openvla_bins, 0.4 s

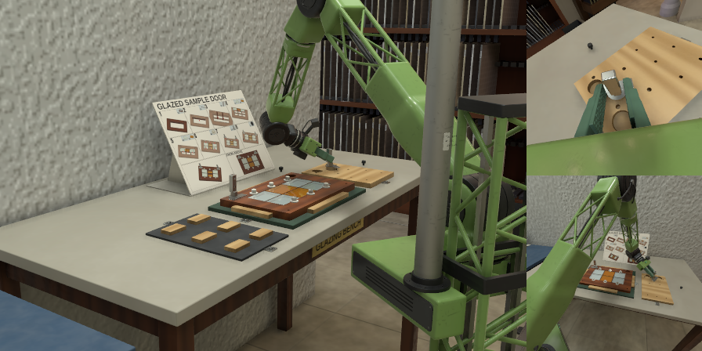R 223 -55 2053, 78 41 48, 42 22 -88, 29. Base. Camera 497, 0 -97 -25

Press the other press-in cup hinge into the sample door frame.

127 128 127 104 115 178 71 128 128 128
